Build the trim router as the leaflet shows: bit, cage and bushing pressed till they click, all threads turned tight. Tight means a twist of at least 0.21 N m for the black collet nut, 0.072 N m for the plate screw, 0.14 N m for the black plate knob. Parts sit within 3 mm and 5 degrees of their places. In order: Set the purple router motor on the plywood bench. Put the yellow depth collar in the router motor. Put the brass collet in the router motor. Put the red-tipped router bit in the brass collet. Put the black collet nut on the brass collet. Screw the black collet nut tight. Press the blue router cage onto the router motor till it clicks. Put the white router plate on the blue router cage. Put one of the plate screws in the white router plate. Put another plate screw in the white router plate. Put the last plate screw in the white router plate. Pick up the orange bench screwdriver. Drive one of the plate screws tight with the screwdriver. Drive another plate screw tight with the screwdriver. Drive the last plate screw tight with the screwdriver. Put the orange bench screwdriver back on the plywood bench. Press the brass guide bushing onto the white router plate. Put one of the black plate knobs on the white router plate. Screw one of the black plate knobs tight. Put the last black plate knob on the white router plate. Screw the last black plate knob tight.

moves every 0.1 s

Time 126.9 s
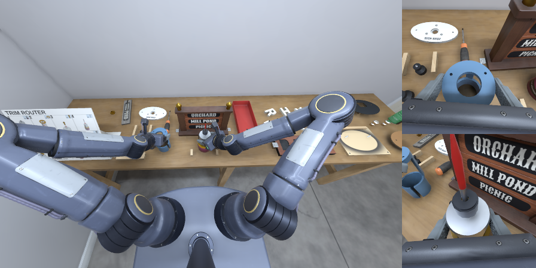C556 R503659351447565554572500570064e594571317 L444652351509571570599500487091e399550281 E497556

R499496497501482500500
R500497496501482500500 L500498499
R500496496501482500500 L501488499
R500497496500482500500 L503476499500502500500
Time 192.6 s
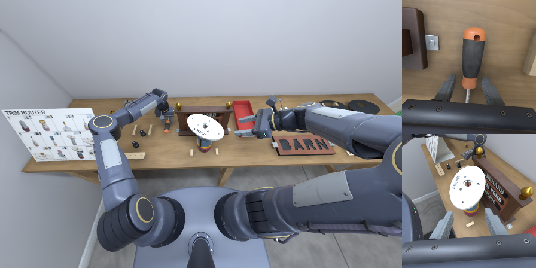C556 R538613335427562529537500593059e564529259 L444681394500600500400500498050e408605326 E497556

L500500499500500500460
L500499499500500500460
L500499499500500500460
L500499499500500500460
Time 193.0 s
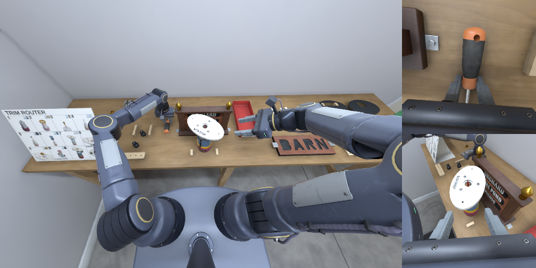C556 R538613335427562529537500593059e564529259 L444681394500600500400500498027e408605326 E497556

L500499499500500500472
hold
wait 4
R489498501501493497496 L500488498
R477497503501486494500 L500477497499499499500
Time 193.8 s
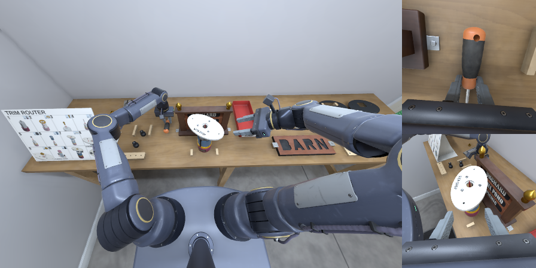C556 R535613336427564525531499595059e566529259 L444678393500600500400500498026e408604326 E497556

R473496503501483492500 L500474493495495498500
R475495504502484492500e567525511 L499478488492492498500
R476494505503485493500e559528522 L498480486491490498500
R473495505502483493500e541526536 L497480484489488497500
